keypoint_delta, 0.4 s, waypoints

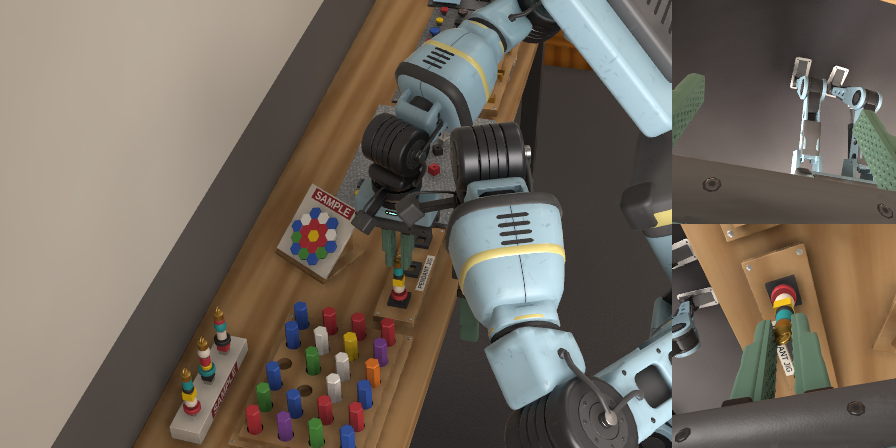R 35 1119 1197, 0 100 0, -93 0 36, 13. L 124 947 944, 0 100 0, 30 0 95, 110. Base. Camera 2040, -3 66 75, 100 5 0

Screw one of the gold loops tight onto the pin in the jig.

R500500500509500497491500504 L500500500 B500500500
